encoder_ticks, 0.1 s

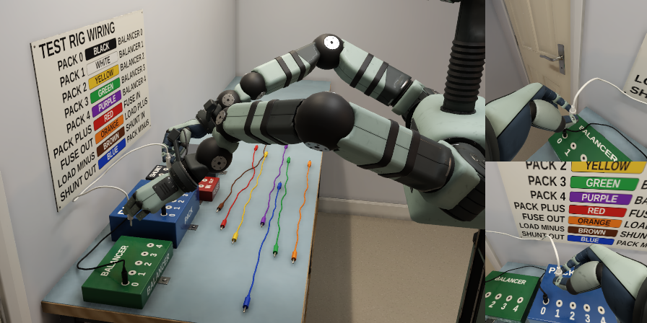R joints 121 12 45 76 16 0 18, 688 3 206, 18 69 -70, 97 -25 0, 2, tips 13 28 105, 13 49 105, 5 38 55, -8 35 49. L joints 123 24 49 85 60 25 53, 688 239 196, 68 -25 -69, -35 -94 0, 1, tips 12 -30 104, 13 -50 105, 6 -37 55, -8 -35 49. Torso joints 686. Base. Camera 306 1051 678, 17 -90 -40, -98 -19 1
3426,2190,2557,2910,2224,2050,2251,2,13,28,105,13,49,105,5,38,55,-8,35,49,3443,2322,2607,3015,2727,2331,2654,1,12,-30,104,13,-50,105,6,-37,55,-8,-35,49,686,0,0,2048

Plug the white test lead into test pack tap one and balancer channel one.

3369,2196,2539,2876,2151,2036,2194,0,13,34,102,15,43,103,5,38,54,-8,35,48,3374,2279,2594,2976,2745,2369,2731,0,13,-37,103,14,-43,103,6,-38,54,-8,-36,48,686,0,0,2048
